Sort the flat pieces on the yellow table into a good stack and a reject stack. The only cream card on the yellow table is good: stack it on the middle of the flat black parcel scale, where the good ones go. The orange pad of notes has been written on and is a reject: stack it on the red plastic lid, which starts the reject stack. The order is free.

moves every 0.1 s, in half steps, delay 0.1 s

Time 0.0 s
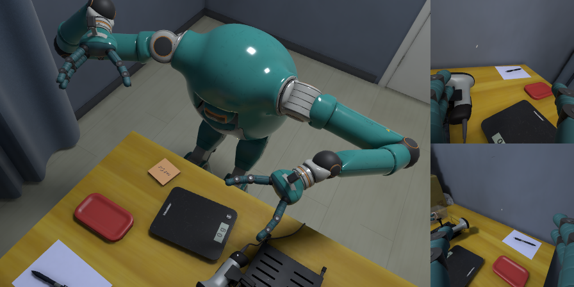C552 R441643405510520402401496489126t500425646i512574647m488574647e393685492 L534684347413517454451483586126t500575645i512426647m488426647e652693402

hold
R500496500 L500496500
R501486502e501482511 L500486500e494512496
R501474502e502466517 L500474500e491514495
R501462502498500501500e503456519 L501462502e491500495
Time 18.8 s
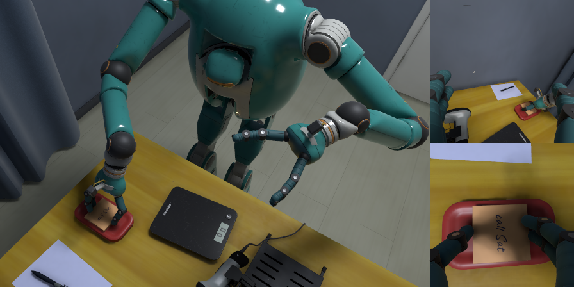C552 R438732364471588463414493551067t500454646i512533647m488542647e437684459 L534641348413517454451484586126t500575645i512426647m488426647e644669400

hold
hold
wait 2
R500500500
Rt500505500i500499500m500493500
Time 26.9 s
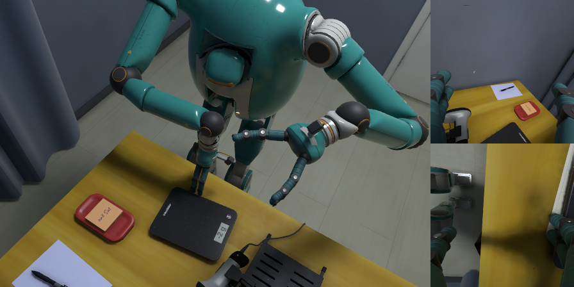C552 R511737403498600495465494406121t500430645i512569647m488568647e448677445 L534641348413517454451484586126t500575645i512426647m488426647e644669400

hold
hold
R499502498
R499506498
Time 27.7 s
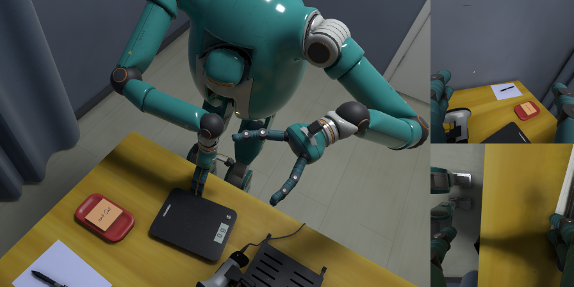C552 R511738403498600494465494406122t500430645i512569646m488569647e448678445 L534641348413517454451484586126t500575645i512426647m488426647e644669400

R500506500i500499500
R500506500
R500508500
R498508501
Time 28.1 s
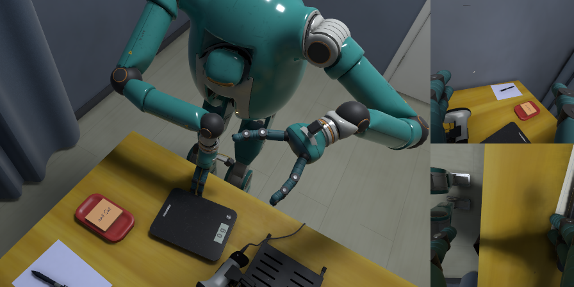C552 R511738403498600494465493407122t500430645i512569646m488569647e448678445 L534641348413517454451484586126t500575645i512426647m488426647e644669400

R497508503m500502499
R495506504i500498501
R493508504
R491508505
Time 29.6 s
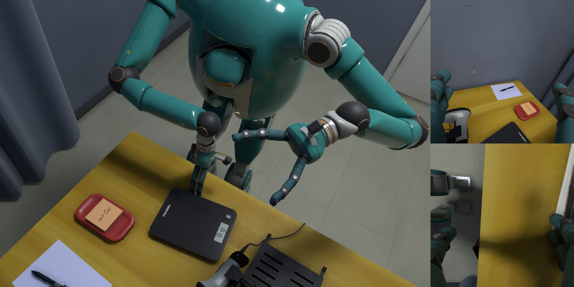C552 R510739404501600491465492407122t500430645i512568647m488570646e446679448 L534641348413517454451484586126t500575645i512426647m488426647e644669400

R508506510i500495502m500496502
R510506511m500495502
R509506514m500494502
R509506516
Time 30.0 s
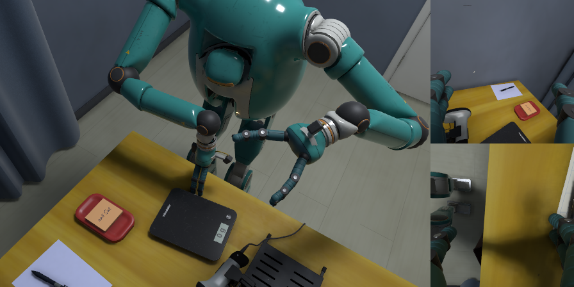C552 R512738405502600491465493407122t500430645i512568647m488571646e446680448 L534641348413517454451484586126t500575645i512426647m488426647e644669400

R509506516m500493501
R509506514i500496501m500493502
R508506512m500492502
hold
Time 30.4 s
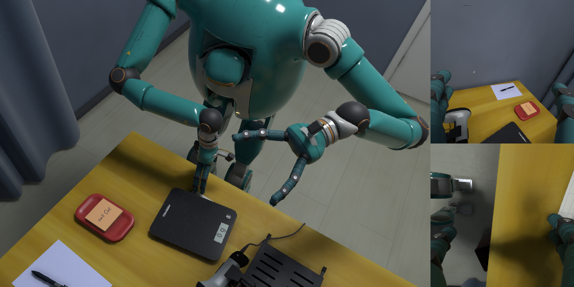C552 R513738407503600491465493407121t500430645i512567647m488570646e447681448 L534641347413517454451484586126t500575645i512426647m488426647e644669400

R502506506i500497500
Rm500492502
Ri500498500
R500498500500500500500
R500496500504502501500i500499500
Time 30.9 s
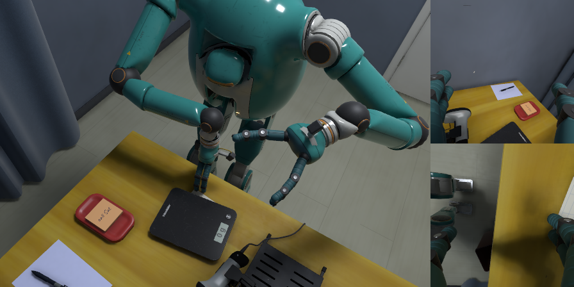C552 R514738407503600491465493406120t500430645i512566647m488569646e447681448 L534641347413517454451484586126t500575645i512426647m488426647e644669400

R503494495506506500500i500502500m500494502
R506492487505512503500m500497501
R508494480504516505500m500501500
R509498478504516505500i500501500m500505499
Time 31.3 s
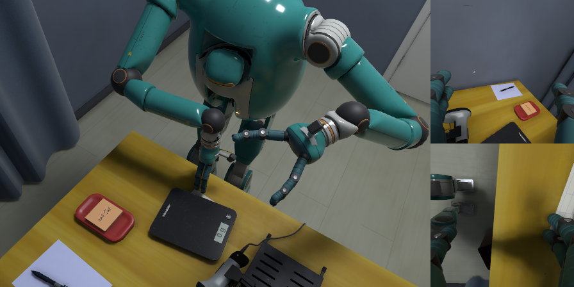C552 R514737405500600494460494409118t500430645i512568647m488562648e450680446 L534641347413517454451484586126t500575645i512426647m488426647e644669400

R506500481504512505500m500506498
Rm500504499
hold
R500502500
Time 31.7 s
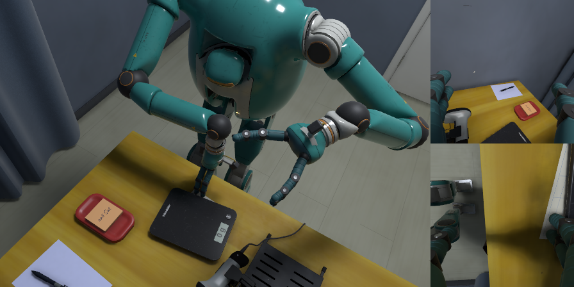C552 R515737402497600496454495412121t500430645i512568647m488568647e453679444 L534641348413517454451484586126t500575645i512426647m488426647e644669400

hold
hold
R501504502497500499500
R501510502496500495500
R498514501496500493500
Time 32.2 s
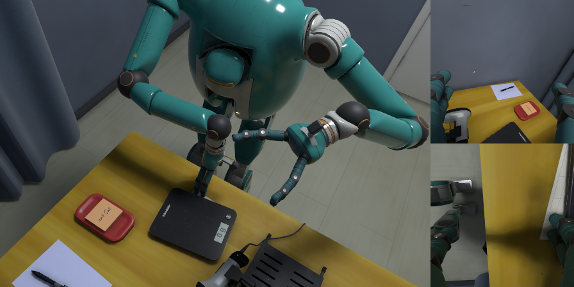C552 R515738402498600495454494412121t500430645i512568647m488568647e453680445 L534641347413517454451484586126t500575645i512426647m488426647e644669400

R499512498496500495500
R500514500
R498510501
R496508501i500499500
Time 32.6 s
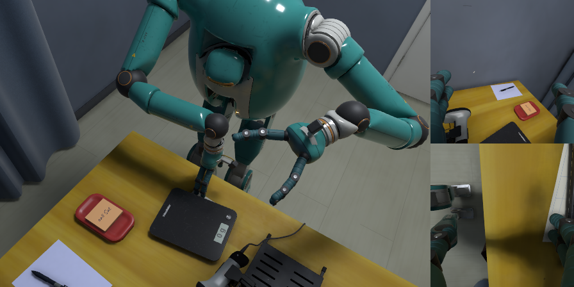C552 R516739402500600491453492412122t500430645i512569647m488570646e452681446 L534641348413517454451484586126t500575645i512426647m488426647e644669400

R490506501503498497500
R486506503503494497500
R482508504503494497500m500498501
R482508504504494499500i500498500
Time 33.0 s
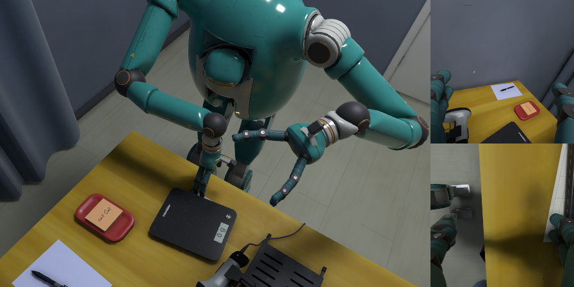C552 R514739402501600491456492411123t500430645i512569646m488570646e449681447 L534641348413517454451484586126t500575645i512426647m488426647e644669400

R480508504504494499500m500497501
R482508504
Rm500496501
R492508501506500498500
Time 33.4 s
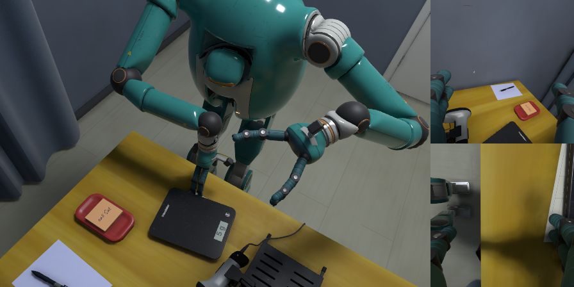C552 R512739403502599490460492409122t500430645i512568646m488570646e447681448 L534641348413517454451484586126t500575645i512426647m488426647e644669400

Ri500500501m500496502
Rm500496502
R496508501m500495502
L494512500501500496500t500492500i500508500m500508500
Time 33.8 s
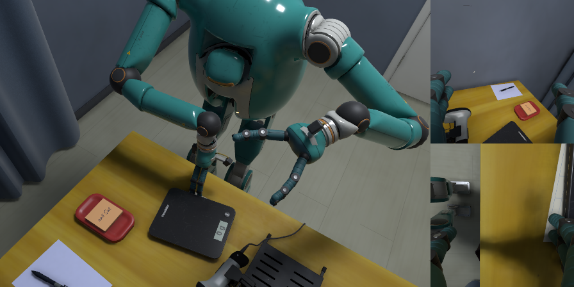C552 R511739403502600490460492409122t500430645i512568647m488570646e447680448 L534641348413517454451484586126t500575645i512426647m488426647e644669400

L481536500504500486500t500488500i500512500m500512500
L469558502507502477500t500489500i500511500m500511500
L461574503509502470500t500491500i500511500m500511500
Rm500494502 L457582504510502467500t500493500i500511500m500511500
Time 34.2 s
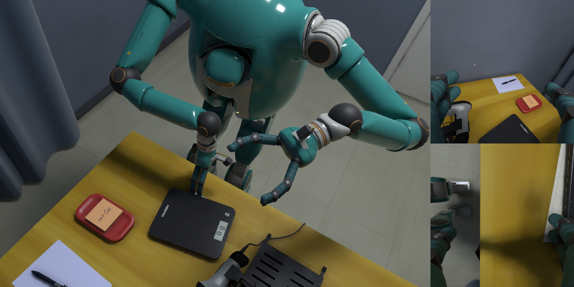C552 R511738403502600490460492409122t500430645i512568647m488570646e447680448 L529651348416529455450487586107t500563646i512438647m488438647e641666395

Ri500501499 L457582504510502467500t500494500i500511500m500511500
L457582504510502467500t500494500i500511500m500511500
L455584504511504465500t500494500i500511500m500511500
L455584504511504465500t500493500i500511500m500511500
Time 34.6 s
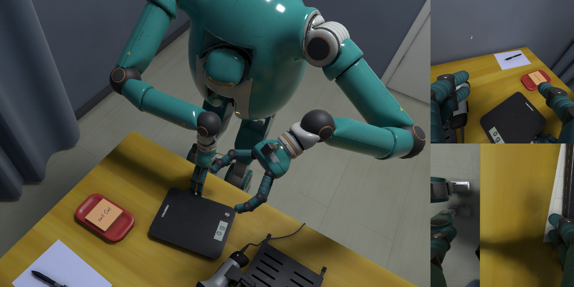C552 R511739403502600490460492409122t500430645i512568647m488570646e447680448 L520670349425553460449493585086t500555646i512452647m488452647e630665385

Rm500493502 L455584504510502467500t500492500i500511500m500511500
Ri500502500 L455584504510502467500t500491500i500505500m500505500
L453584505509502465500t500491500i500505500m500505500
L453584505509502465500t500491500i500504500m500504500
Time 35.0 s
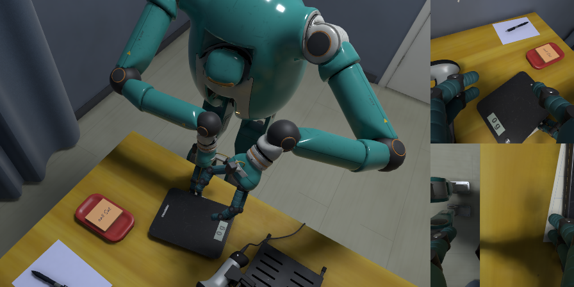C552 R511739403502600490460492409121t500430645i512568647m488569646e447680448 L510689350441573466449499586066t500545646i512462647m488462647e614669377

Rm500493503 L455584504510504467500t500491500
L459584503509504470500t500495499i500505499m500505499
L465586503508502472500i500501500m500501500
Ri500502499 L473586503506500479500t500498500
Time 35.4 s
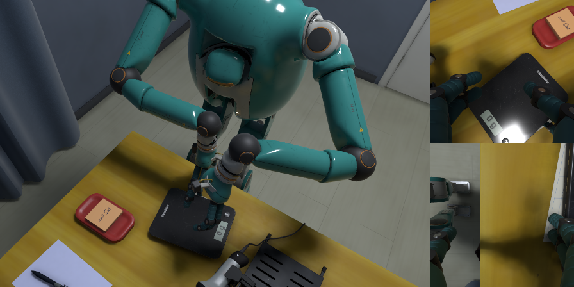C552 R511738403502600490460492409121t500430645i512568647m488569647e447680448 L501708351459587473451504587052t500536646i512467646m488467646e596672374

L485582501503500491500i500499500m500499500e472534516
Ri500503499 L494574502501500497500t500499500
Rm500493502 L498558501
L498540501
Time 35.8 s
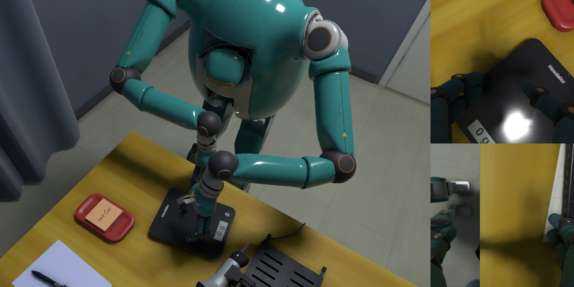C552 R511738403502600490460492409121t500430645i512568647m488569647e447680448 L499725351466591475452506587051t500535646i512467647m488467647e592679377

Rm500492502 L500518500
hold
L499500498
Rm500492502
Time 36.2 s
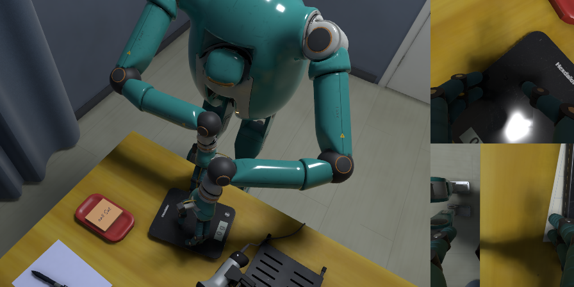C552 R511738403502600490460492409121t500430645i512568647m488569647e447680448 L499729351466590475452506587051t500535645i512466647m488466647e592680377

L500504500
L501514502
Ri500504499 L501522504
L501522504
L501518502
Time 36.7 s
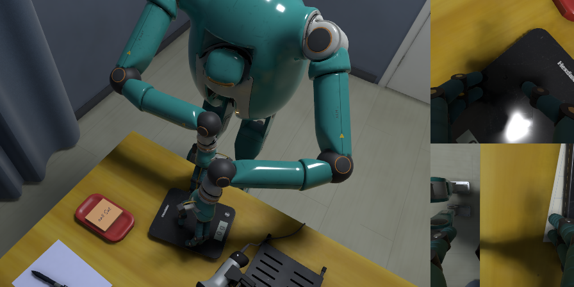C552 R511738403502600490460492409121t500430645i512568647m488569646e447680448 L499731351465590475452506587051t500535645i512466647m488466646e593681378

Rm500491502 L503520503
L503516503m500501501
L505514503
L505512503
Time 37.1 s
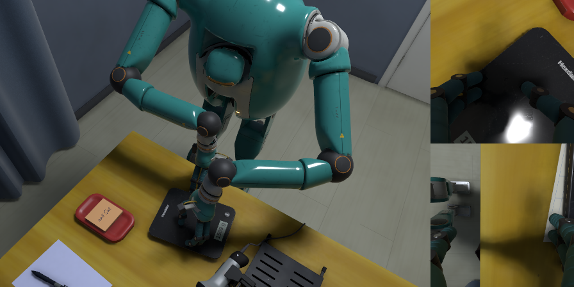C552 R511739403502600490460492409122t500430645i512569647m488569646e447680448 L499731352465590474452506587051t500534645i512466647m488465646e593681378

Rm500490503 L507512502t500501501m500502501
L507510502
Lt500501501m500502501
Lm500502501
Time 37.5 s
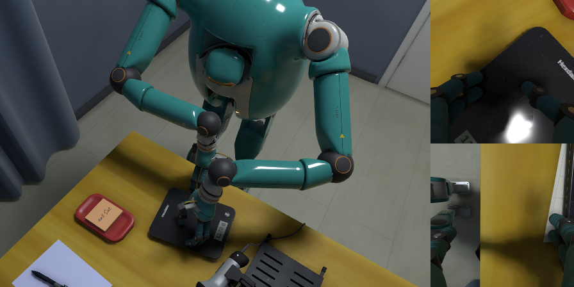C552 R511739403502599490460492409122t500430645i512569647m488570646e447680448 L499731352465590474452506587051t500534646i512466647m488466647e593681378

Rm500489504 Lt500502500
hold
hold
R494508502 Lt500501500
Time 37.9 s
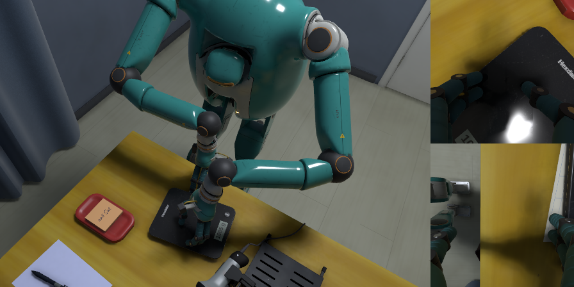C552 R511738403502599490460492409122t500430645i512568647m488569647e447680448 L499731352465590474452507587051t500535646i512466647m488466647e593681378

R495508504
R492508507m500489503 L503510503
R489508510
R487508511503500497500
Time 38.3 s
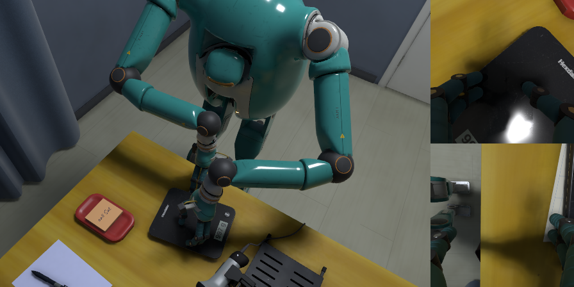C552 R511738403502599490461492408122t500430645i512570646m488569647e446680449 L499731352465590474452507587051t500535646i512466647m488467647e593681378

R487510511i500501499 Lm500501500
R486510509i500498500m500488503
R488510508506502498500
R490510508506500498500i500498501 Lt500499500
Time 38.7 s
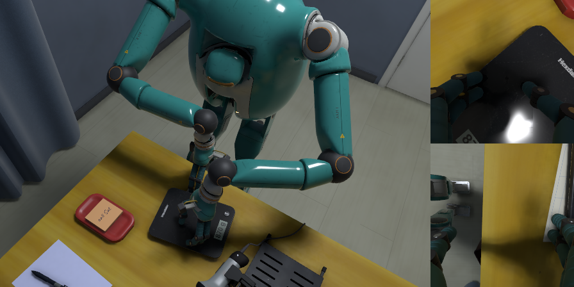C552 R509738405503599489462491408122t500430645i512570646m488568647e444681450 L499731352465590474452507587051t500535646i512466647m488467647e593681378

hold
hold
hold
R499510504
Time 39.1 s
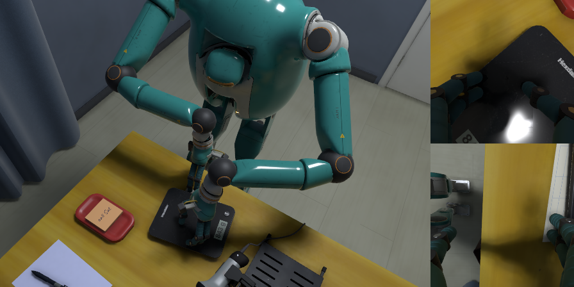C552 R509738405504599489463491408121t500430645i512569647m488568647e443681451 L499731352465590474452507587051t500535646i512466647m488467647e593681378

R502508506506502500500
R508508510507502502500
R511508513
R513508519m500490502
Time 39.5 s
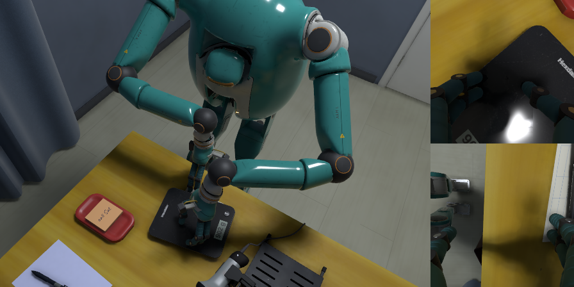C552 R510738406502599490462491408121t500430645i512569647m488568647e445681450 L499731352465590474452507587051t500535646i512466647m488467647e593681378

R515508527506500498500 Lt500499500
R515508531
R516508535
R516508535m500490503
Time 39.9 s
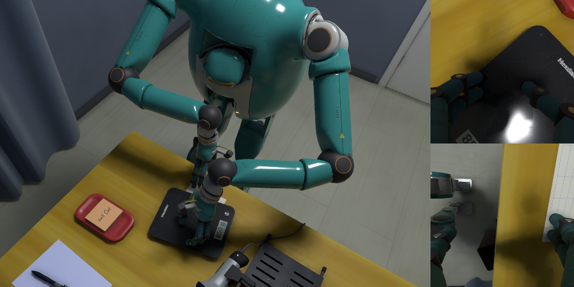C552 R512739411502600490462492408121t500430645i512569647m488568646e445683451 L499731352465590474452507587051t500535646i512466647m488467647e593681378

R515508533
R511508526 Lm500501500
R506508517i500499500
R503508508
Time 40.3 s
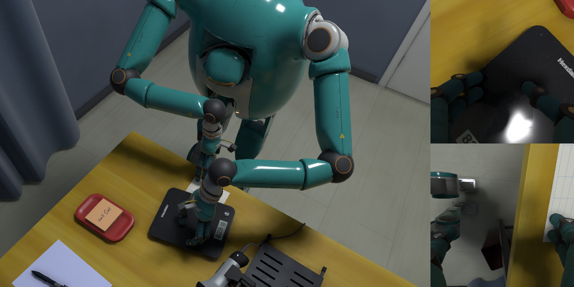C552 R515739416502600490462492408122t500430645i512569647m488569646e446684452 L499731352465590474452507587051t500535646i512466647m488467646e593681378

Rm500489503 L504510501
hold
R500500500t500508500i500492500m500488501 L504500501t500507500i500492500m500492501
R498486494506496498500t500512500i500487500m500486500 L507480502t500517499i500485500m500482500
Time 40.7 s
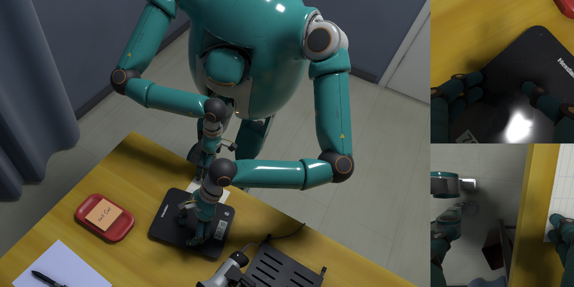C552 R515739417502600490462492408121t500431645i512568646m488569646e446684452 L499731352465590474452506587051t500535646i512466647m488466646e594681378

R495478485508488499500t500511500i500488500m500488500 L508452499t500517500m500480500
R490482476508478499500t500507500i500490500m500496500 L509426497t500509500m500490500
R490492472508470499500t500505500i500495500m500495500 L522418495t500502500m500499500
R492496469509468501500t500504500i500496500 L534416489499500503500t500499500
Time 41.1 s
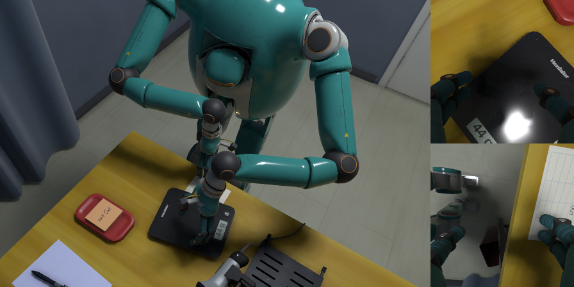C552 R514735413503600495473496404094t500444645i512554647m488556647e446680448 L502719352465590474452506587083t500551646i512452647m488449647e596674375

R492496469509468501500t500496500i500497500 L547422482498500507500
R492496469509466501500t500498500i500499500 L558428477496500508500
R492498469507468502500t500499500i500499500m500499500 L563432475496500508500e566466503
R492498471506470500500t500506500i500496500m500495500 L563434473496500508500
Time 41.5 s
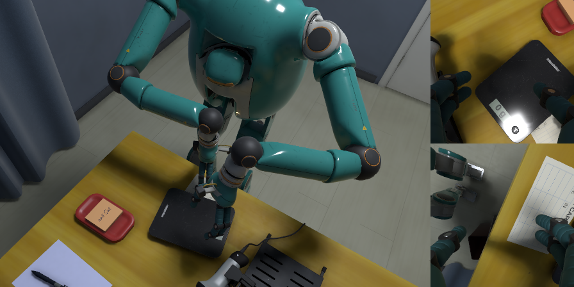C552 R512734406501600502498502400092t500443646i512551646m488552647e448674443 L513702348461588472451506587081t500550645i512452647m488451647e609665374

R492498477506474500500t500503500i500499500m500499500 L563436473496500508500
R494496481504480501500t500503500i500501500m500501500 L561432473496498508500
R498498488503488501500m500502500 L559436474497498505500
L553442476497500505500
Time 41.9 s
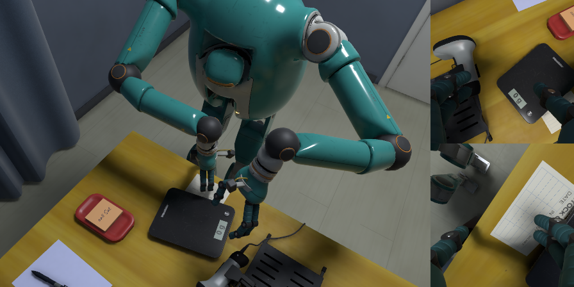C552 R510733401500600506516506401086t500447646i512550647m488551647e449671440 L526687342456584469450506587081t500550645i512452647m488451647e623655377

R499502498500498500500 L546452480497500505500
L537462484497500505500
L523474488
L511490494
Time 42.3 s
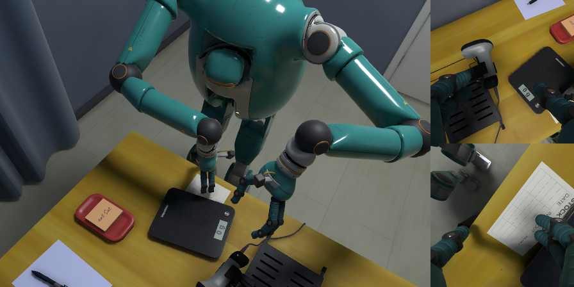C552 R510733401500600506517506402087t500447646i512551646m488551647e450671440 L535676338453582467450507586081t500550645i512452647m488451647e631649380

hold
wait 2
L500500500
R501502502
R502506506498500501500
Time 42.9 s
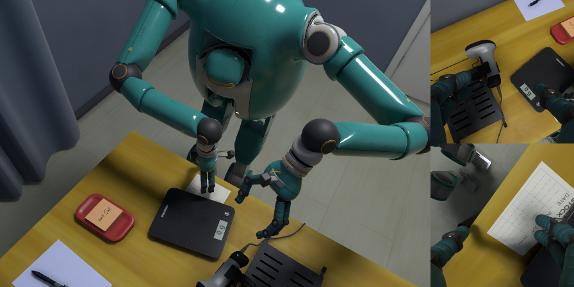C552 R510733401500600506517506402087t500447646i512551646m488551647e450671440 L536676338453582467450506587081t500550645i512452647m488451647e631648380

R503508508
R502510506498500501500
R501510504498500501500
R501510504
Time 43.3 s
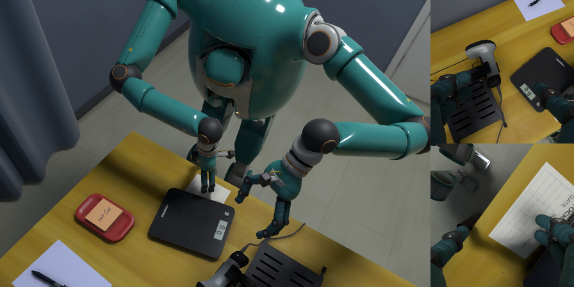C552 R511735402499600505517505402087t500447646i512551646m488551647e449673441 L536676338453582467450506586081t500550645i512452647m488451647e631648380

R501510502
R500510500
R500500500 L500500500
hold
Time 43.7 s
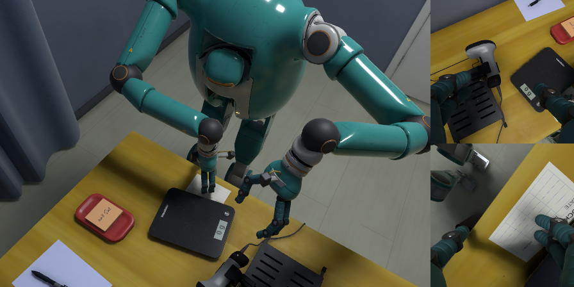C552 R511736402499600504517504402086t500447646i512551646m488551646e449673441 L536676338453582467450506586081t500550645i512452647m488451647e631648380

Ri500501500
hold
hold
hold
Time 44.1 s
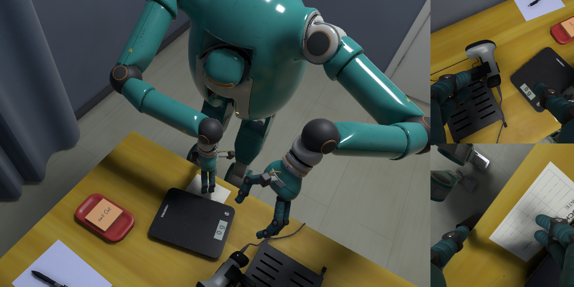C552 R511736402499600505517505402087t500448646i512551646m488551647e449673441 L536676338453582467450506586081t500550645i512452647m488451647e631648380

hold
R494502508500498500500
R486504522500496500500
R477504537500492500500
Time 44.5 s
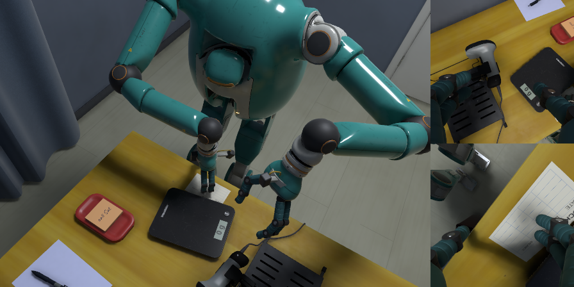C552 R510736404499600504518504402087t500448646i512552646m488552646e447673442 L536676338453582467450506586081t500550645i512452647m488451647e631648380

R468504551500490500500
R463502559502490499500
R460502562503488501500i500499500
R462502557503488501500
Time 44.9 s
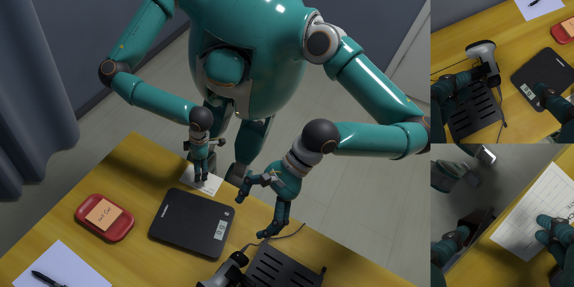C552 R502736416499600503526504404088t500448646i512552646m488552646e437674450 L536676338453582467450506587081t500550645i512452647m488451647e631648380

R467502551502490499500i500499501
R473502545502492499500
R479502537503492501500i500498501m500499501
R484502522m500499500
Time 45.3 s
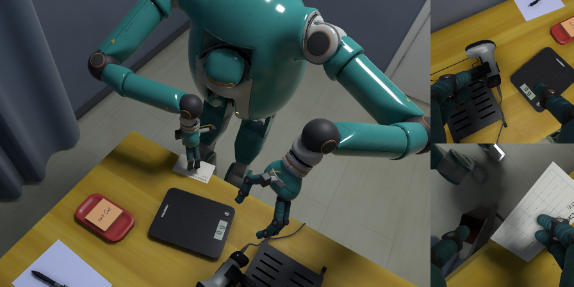C552 R496736426499600503533504406088t500448646i512553647m488552647e429674456 L536676338453582467450506586081t500550645i512452647m488451647e631648380

hold
Ri500496500
hold
hold
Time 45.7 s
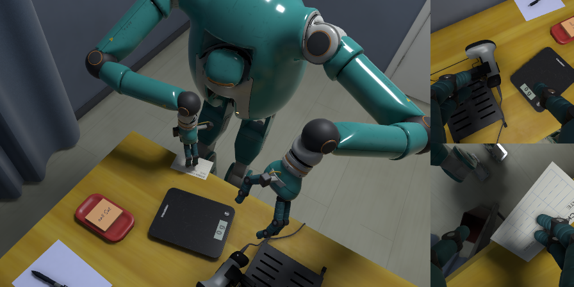C552 R495736427499600504534504406087t500448646i512552647m488551646e429674457 L536676338453582467450506586081t500550645i512452647m488451647e631648380

hold
R500504500498500501500i500496500m500499500
R501504497486500496500t500504500i500494500m500495500
R503506495474500492500m500495500
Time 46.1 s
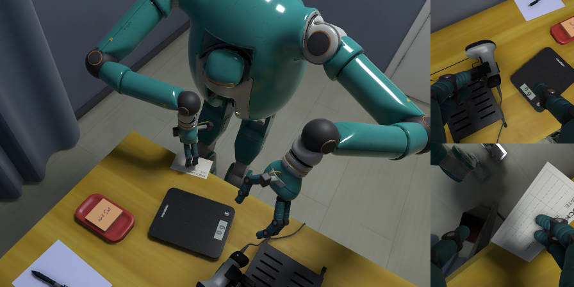C552 R495737426500600499534499406084t500448646i512549646m488549646e427674459 L536676338453582467450506587081t500550645i512452647m488451647e631649380

R506508494466498488500t500504500i500495500m500495500
R506512494465498489500t500503500i500495500m500495500
R506512494466500488500i500495500m500495500
R508512493466500486500t500503500i500495500m500495500
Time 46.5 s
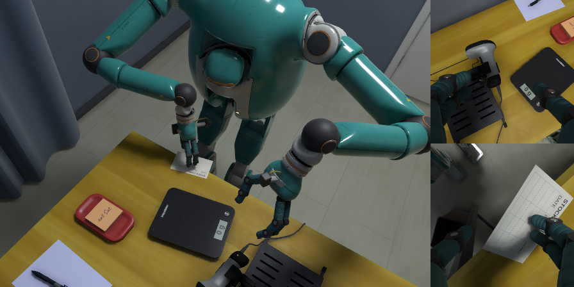C552 R496739424509596475533473409073t500453646i512543646m488543646e423678469 L536676338453582467450506587081t500550645i512452647m488451647e631648380

R509512495464500487500t500503500i500495500m500495500
R511512494465500489500t500504500i500495500m500495500
R510510492465500489500t500505500i500495500m500495500
R509510491464500487500t500505500i500495500m500495500
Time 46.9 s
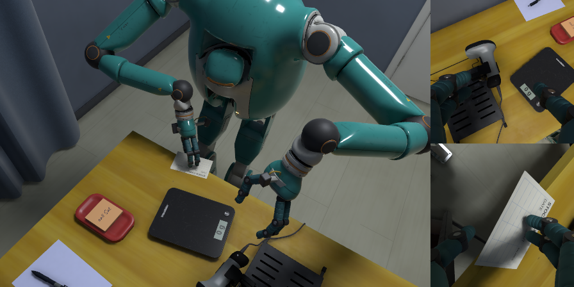C552 R499741422518585451529448420063t500457646i512537646m488537646e421684482 L536676338453582467450506587081t500550645i512452647m488451647e631648380

R509508491464500487500t500505500i500495500m500495500
R510508492466500488500t500505500i500495500m500495500
R511502494478500492500t500505500i500495500m500495500
R508496493t500505500i500495500m500495500
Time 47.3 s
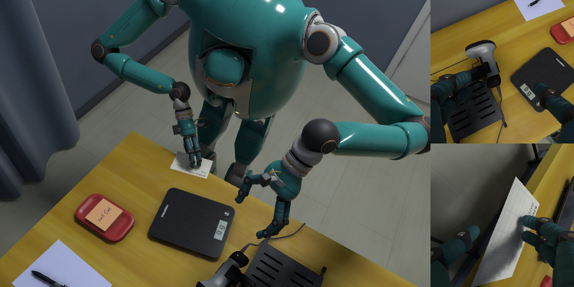C552 R501742420524570433524429434052t500463646i512532647m488532647e422690494 L536676338453582467450506586081t500550645i512452647m488451647e631649380

R506494492498500501500t500505500i500495500m500495500
R506496494t500505500i500495500m500495500
R505496496t500505500i500495500m500495500
R503494497t500505500i500495500m500495500e498496488
